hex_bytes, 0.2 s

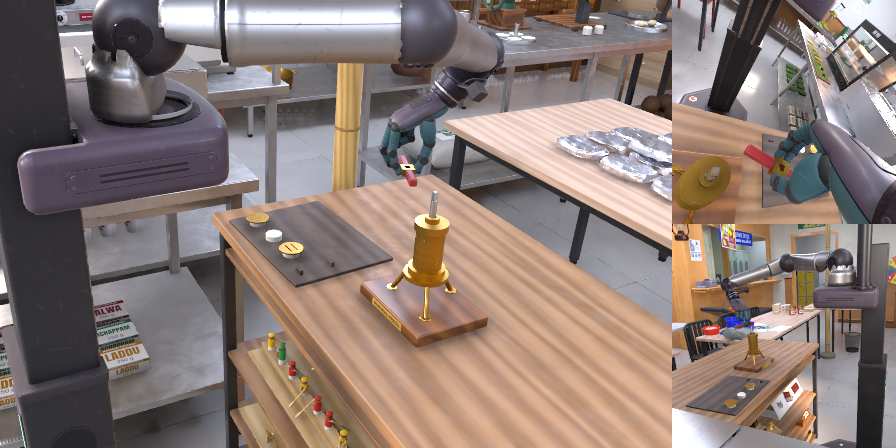R 153 484 1195, 0 100 1, -100 0 -7, 20, tips 15 28 125, 24 63 125, 6 64 125, -10 43 56, -22 42 51. Base. Camera 750, 2 45 89, 100 -5 0

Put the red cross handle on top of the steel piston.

9B174A7588007FC5FDF26800800800800800800800800800800800800800800800800800800
